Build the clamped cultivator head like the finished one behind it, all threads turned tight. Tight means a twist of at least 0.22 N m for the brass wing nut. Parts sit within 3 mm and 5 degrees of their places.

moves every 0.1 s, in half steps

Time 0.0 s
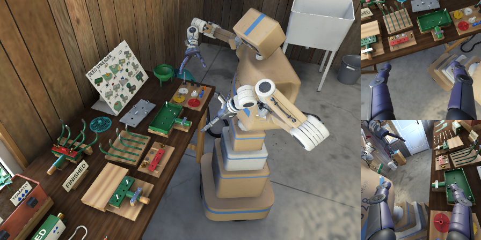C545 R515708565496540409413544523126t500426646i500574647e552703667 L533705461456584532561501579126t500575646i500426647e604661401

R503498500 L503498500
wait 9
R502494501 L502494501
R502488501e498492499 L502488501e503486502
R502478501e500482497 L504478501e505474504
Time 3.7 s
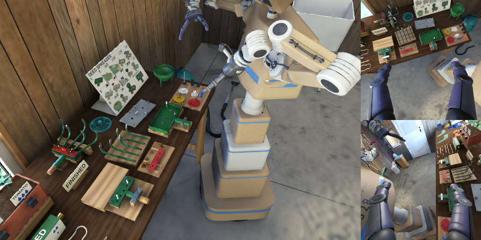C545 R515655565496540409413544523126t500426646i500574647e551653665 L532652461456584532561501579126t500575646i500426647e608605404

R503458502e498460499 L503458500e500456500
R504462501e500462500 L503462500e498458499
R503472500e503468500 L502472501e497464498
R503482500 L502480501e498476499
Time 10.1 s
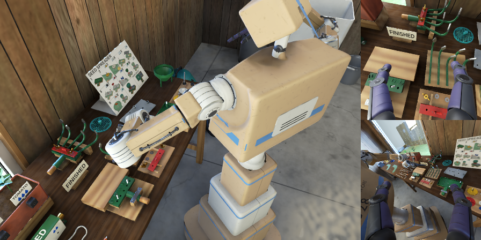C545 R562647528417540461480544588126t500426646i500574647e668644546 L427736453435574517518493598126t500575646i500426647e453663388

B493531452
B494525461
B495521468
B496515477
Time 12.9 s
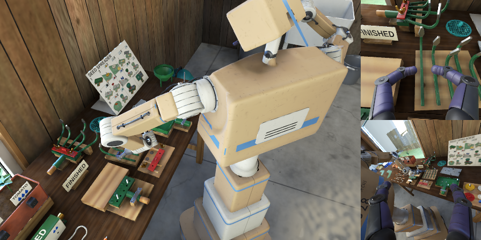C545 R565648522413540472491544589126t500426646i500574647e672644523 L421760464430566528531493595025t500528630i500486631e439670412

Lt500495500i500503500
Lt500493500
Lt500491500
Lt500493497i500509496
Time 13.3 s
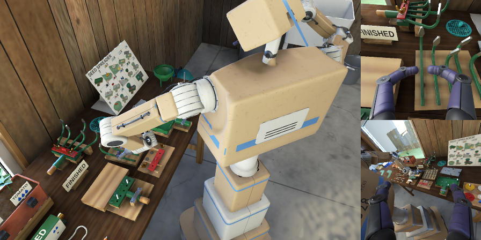C545 R565648522413540472491544589126t500426646i500574647e672644523 L421760464430566528531493595015t500519630i500488630e439670412

Lt500495499i500501500
Lt500496500
hold
Lt500496501
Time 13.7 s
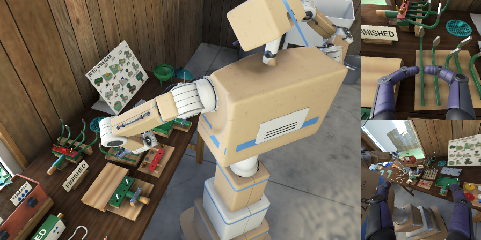C545 R565648522413540472491544589126t500426646i500574647e672644523 L421760464430566528531493595008t500514630i500489630e439670412

Lt500496498i500508496
Lt500498500i500499500
Li500498501
L500500500
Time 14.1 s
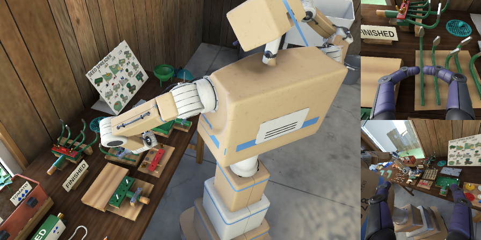C545 R565647522413540472491544589126t500426646i500574647e672644523 L421760464430566528531493595005t500512630i500490630e439670412

L490512503
L480524507
L472534512
L469540515
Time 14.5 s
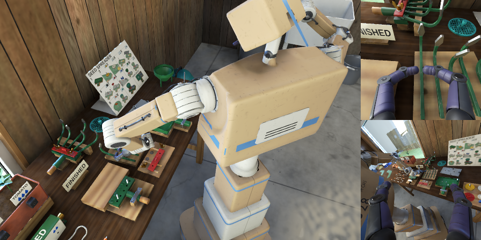C545 R565648522413540472491544589126t500426646i500574647e672644523 L416766467429565528531493595007t500512630i500489631e441673413

L477540511
L485536507
L492526501500502500500
L497518500
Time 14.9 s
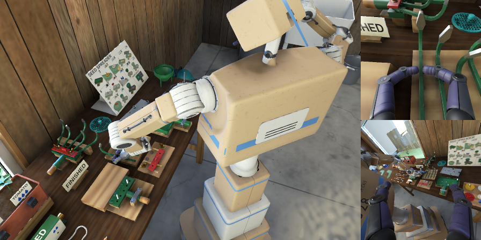C545 R565647522413540472491544589126t500426646i500574647e672644523 L413773468430565528531493595007t500512630i500489631e445678416

L500508497
hold
hold
hold
L500498500t500495500i500505500
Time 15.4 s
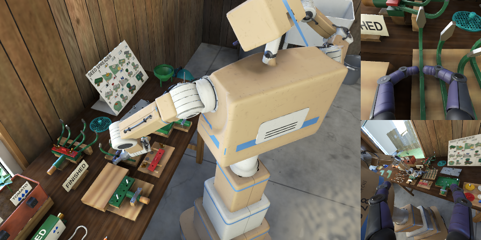C545 R565648522413540472491544589126t500426646i500574647e672644523 L413774468430565528531493595006t500512630i500489631e445679417

hold
Lt500498500i500505500
Lt500498498i500505497
Lt500492493i500515489
L501498498499498502500t500485489i500523482
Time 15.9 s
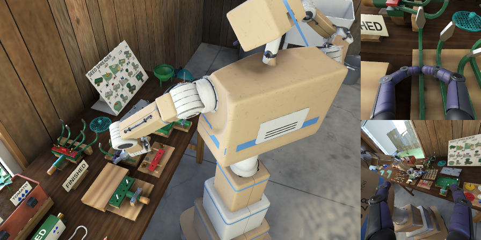C545 R565648522413540472491544589126t500426646i500574647e672644523 L412775468430565528531493595002t500510630i500491631e445679417

L503496500493498502500t500483487i500525479
L503494500488500503500t500486490i500522484
L500490500490500503500t500489493i500517488
L500488500496500502500t500492495i500513491
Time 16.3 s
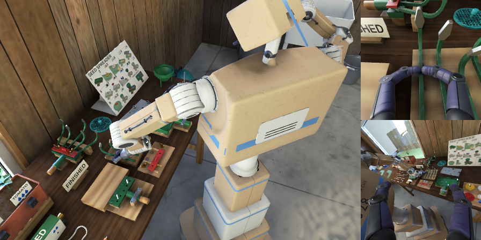C545 R565648522413540472491544589126t500426646i500574647e672644523 L413774468428566524531499595002t500510630i500491631e446679418

L501486498
L501482498
L501478498
L501474498t500490493i500516489
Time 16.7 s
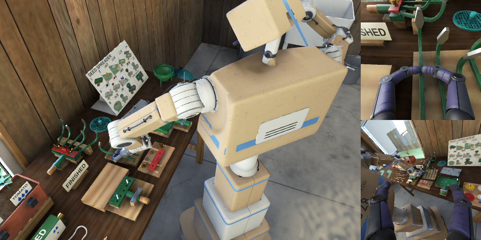C545 R565647522413540472491544589126t500426646i500574647e672644523 L413771468428566524531500595002t500510630i500491631e444677417

L501472498t500488492i500518487
L501474498t500487491i500521485
L501482498t500485489i500523482
Lt500484488i500525480
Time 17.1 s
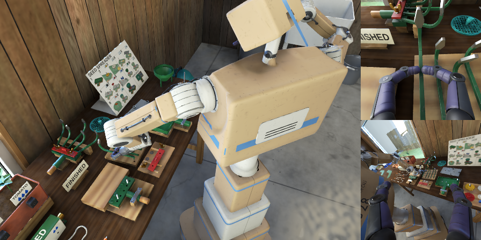C545 R565647522413540472491544589126t500426646i500574647e672644523 L412767468428566524531500595002t500510630i500491631e442674415

Lt500483488i500526479
hold
L501492498t500483487
L501470498
L501444498
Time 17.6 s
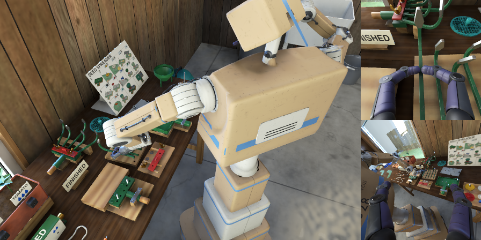C545 R565648522413540472491544589126t500426646i500574647e672644523 L413765468428566524531500595002t500509630i500491631e441673414

L501422498
L499408494
L494404478
L488412459500502500500
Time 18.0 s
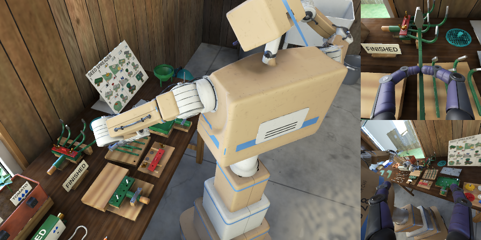C545 R565648522413540472491544589126t500426646i500574647e672644522 L412747467428566524531500595002t500509630i500491631e435663406

L479442433500504500500
L472470410502506501500
L468488395503506500500
L466494394503506500500
